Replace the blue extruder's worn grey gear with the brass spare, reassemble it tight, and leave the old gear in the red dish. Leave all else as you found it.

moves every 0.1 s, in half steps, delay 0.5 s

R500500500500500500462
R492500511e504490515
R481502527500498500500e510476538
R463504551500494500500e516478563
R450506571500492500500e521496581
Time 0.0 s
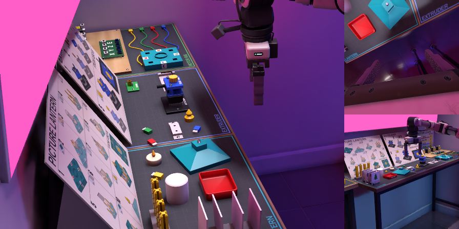C529 R539648544500600500507500600110e525608630

R439508585500492500500
R436508593500492500500e535498595
R433508596500490500500e541486592
R433508596500490500500e543492584
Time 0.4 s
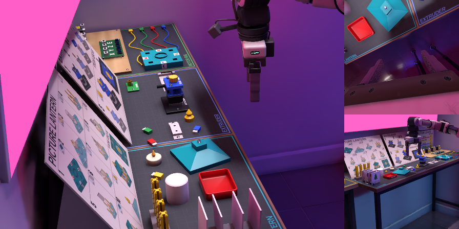C529 R536649547500600500506500600086e526606633

R431510596500490500500e540510574
R431508596502492500500e538516565
R431508596502492502500e537514557
R434508594500492502500e536514551
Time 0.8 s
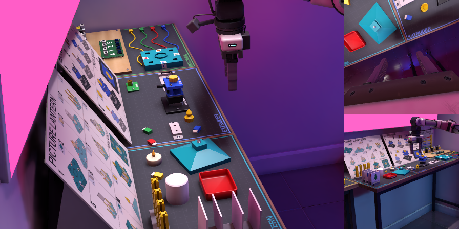C529 R524650564500600500500500600072e531606650

R433510596500490500500e535516546
R434508594500490500500e532514540
R439514587502492500500e525514531
R449522573502494500500e520514524
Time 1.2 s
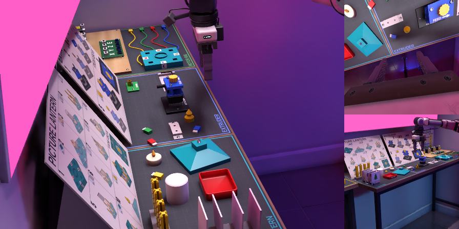C529 R511652584501600500493500600072e539607666

R465528549e512516514
R482530525500498502500e509514510
R493524507500498502500
R500516502
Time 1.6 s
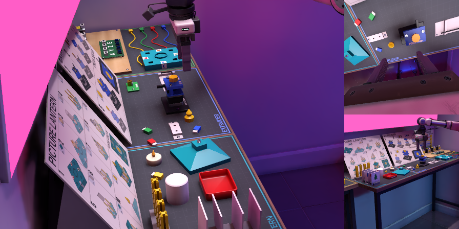C529 R498654603500600499487501599072e547610675

R500508498
hold
hold
hold
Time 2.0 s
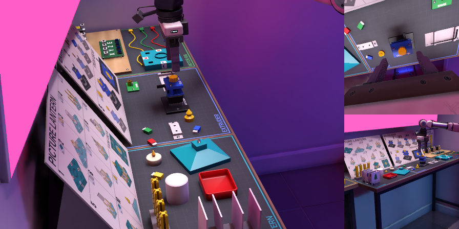C529 R492659612500600500484500599072e550613679

R498516500500500500466
R496532501
R498540502500502500500
R500534502
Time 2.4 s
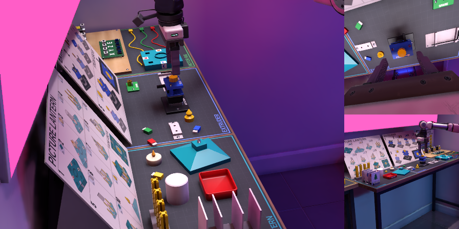C529 R492661612500600500484500599072e550614679

R500524500
R498514500
hold
R500502500
hold
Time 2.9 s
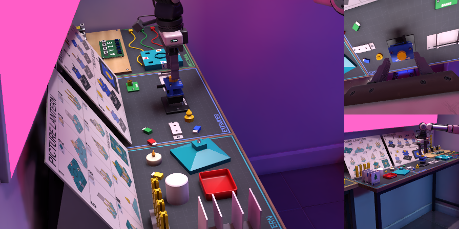C529 R492666612500600500484500599052e550617679

hold
R500500500500500500462
hold
hold
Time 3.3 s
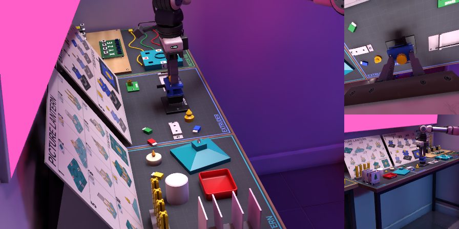C529 R491669612500600500485500599038e550619679

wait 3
R500496500
R500490500
R500482500
R500476500
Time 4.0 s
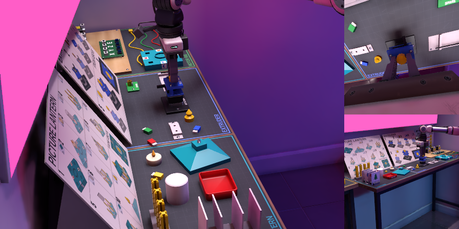C529 R491669612500600500485500599024e550619679

R502478500
hold
R500500500
hold
hold
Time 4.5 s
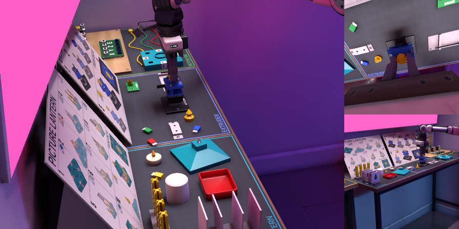C529 R491667612500600500485500599024e550619679

R507484495
R516474487e498480498
R538486468e500486500
R559514449e495504495
R573536437e491518492
R573546437
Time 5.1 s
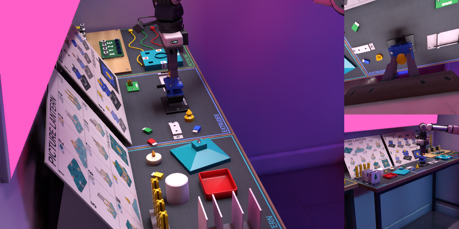C529 R492665612500600500485500599024e550617679

R559568451
R538582468
R519582485e499542494
R507568493e501530496
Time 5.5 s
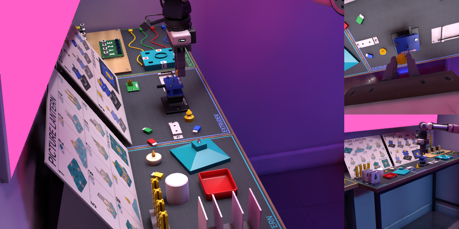C529 R498664606500600500485500599024e550616679

R500548500e502520498
R500536500e502514500
R500522502e502508500
R500512502e500508498
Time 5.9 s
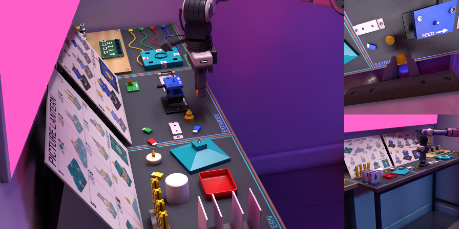C529 R510676596500600500485500599024e548622677

R500504500e500502500
Re498500498
R500504500
hold
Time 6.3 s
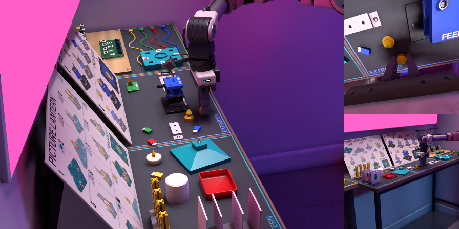C529 R511687595500600500485500599024e548627677

hold
R500504500500500500510
hold
hold
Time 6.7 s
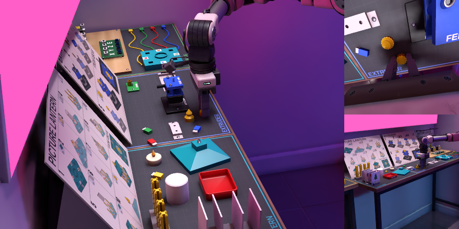C529 R511689595500600500485500599024e548628677

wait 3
R500486500502496500500
R500464502504490501500
R500458500504488501500
R500474500
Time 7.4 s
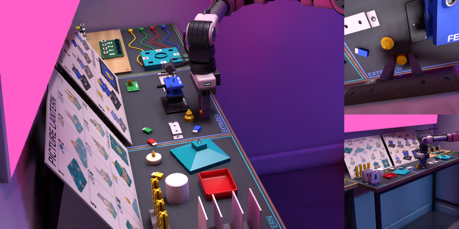C529 R511689595500600500485500599034e548628677

hold
hold
hold
R494466525510470504476
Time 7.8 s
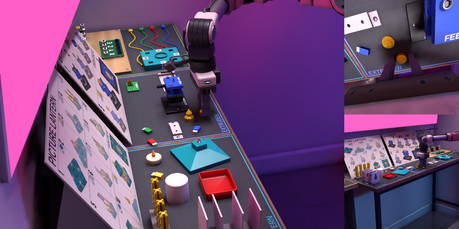C529 R511686595500600501482499598034e548626676

R485438554519440507500
R475442587522426512500e534434536
R472474607520430512500e556454552
R467492622518432513500e578468566
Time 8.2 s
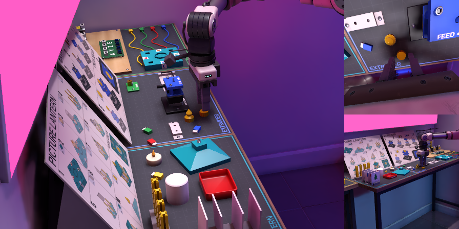C529 R511683595499600502479498598034e547625676

R465496624515432517500
R465496622515434519500
R466498618513434520500e611494563
R464496618511434520500
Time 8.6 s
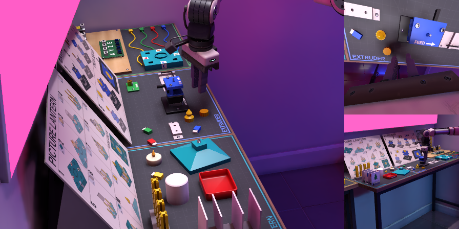C529 R508674607491599512445485582014e550616680

R467498614507432521500
R471514599505432521500
R475532575502436523500e595538526
R485542540501450518500e563540513
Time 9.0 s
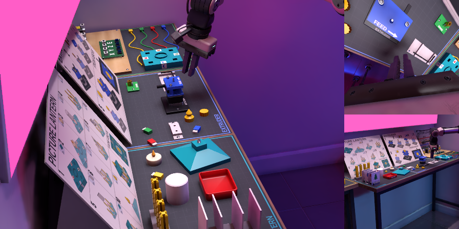C529 R501673632474596514417470547010e568612693

R494542513500466512500
R498532498
R500522498
hold
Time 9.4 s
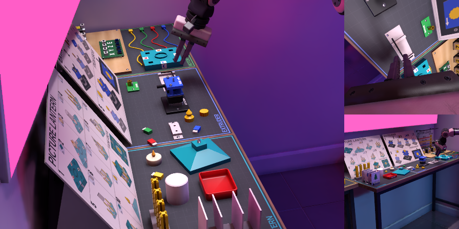C529 R495675653457590502410457505010e591615703

R500502500500500500500
hold
hold
R500500500
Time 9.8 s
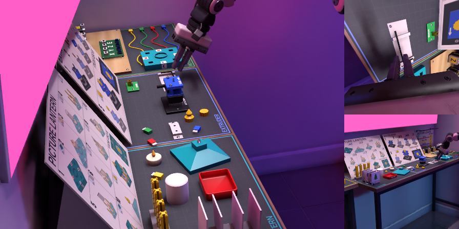C529 R494682656451587492414450487010e600622705

R498504500
R492514497
R487520494
R487520494
R488516496
R494512499
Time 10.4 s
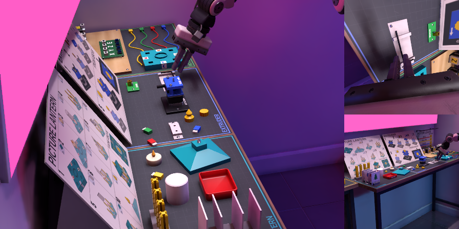C529 R494682656451587492414450487010e600622705

R496508501
hold
hold
R498502500500498500490
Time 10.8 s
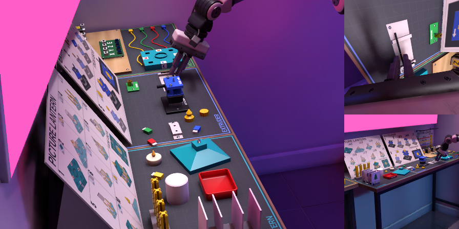C529 R491686655451587492414450487010e598624704

hold
hold
hold
hold
hold
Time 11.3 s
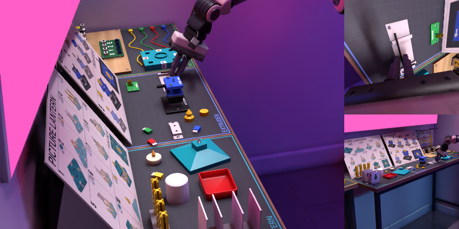C529 R491687655451587492414450487010e597626704

R500498500500502500500
R502482500500506498500
R502464502501512494500
R503454505501532484500
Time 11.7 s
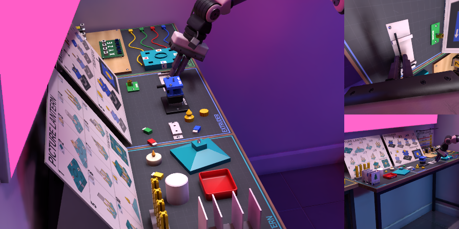C529 R491687655451587492415450486004e597625704

R503456505500554474500e437446487
R504458499497568467500
R506460491494572464500
R504464478490574466500e417464466
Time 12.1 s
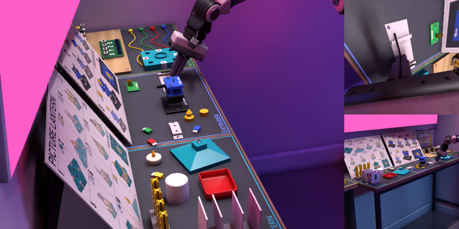C529 R491686655451587492414450488003e597625704

R500468465485576467500e423472465
R497472457481576468500e433486466
R495472455476576472500e444502470
R494474452471574477500e459506477
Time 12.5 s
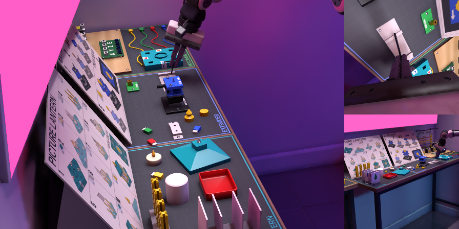C529 R491678656465593505408464516003e587616702

R492472450469574481500e470512483
R490472450466574484500e485514491
R488470449465574488500e498518500
R486472451465576492500e507522509
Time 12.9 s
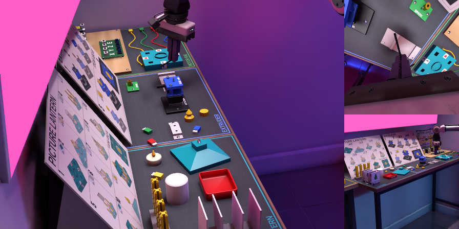C529 R492671650491599507424489564003e572611695

R482470450464576498500e520526513
R480470452463574502500e531524519
R477468454462574508500
R477468454463574512500
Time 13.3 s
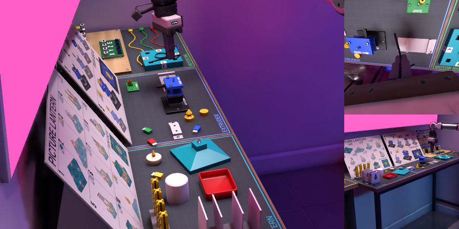C529 R490665640505599487465514593003e565612691

R476472460467574515500
R480490472471568517500e549518522
R486508487477558516500e547520520
R492518497484542513500e538522515
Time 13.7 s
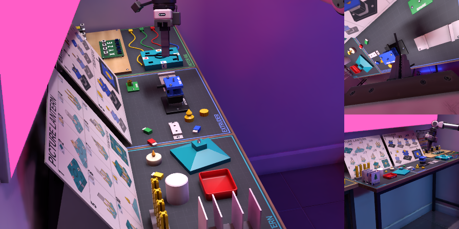C529 R486659630494593463515537592003e568617694

R496518499490526509500e523518508
R498516502495512505500
R500512502
hold
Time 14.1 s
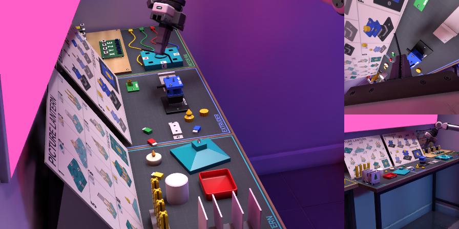C529 R482654622464581454550559564003e577621698

hold
hold
R498506500502502500500
R498514498
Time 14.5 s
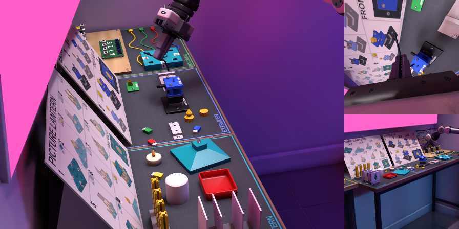C529 R481658622448574457557567547003e583625700

R498518498502500502500
R498516500502500502500
R498512500
R498510500
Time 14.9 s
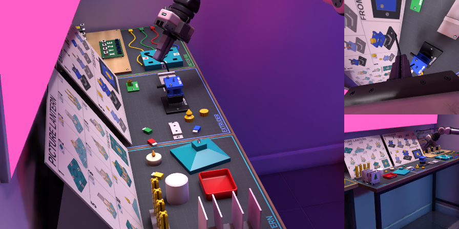C529 R481658622448574457557567547003e583626700

R496508499
hold
R498506502
hold
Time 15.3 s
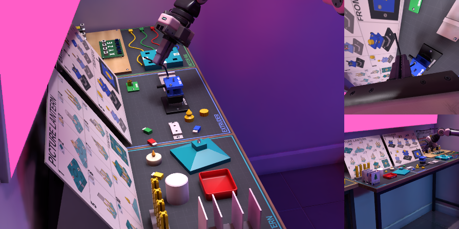C529 R480662622447574458557567547003e583627700

hold
R502504500497498504500
R502502500492498509500
R504500503487498514500
